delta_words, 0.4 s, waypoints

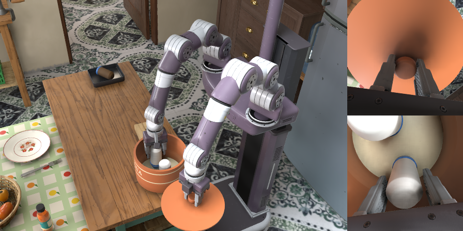R -62 1196 1115, 0 100 0, -95 0 -30, 61. L 82 1074 787, 1 100 1, 75 0 -66, 35. Base. Camera 1290, 1 66 75, 100 -1 0

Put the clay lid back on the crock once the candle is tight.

R ccw 35 L up 2 close 35 B500500500
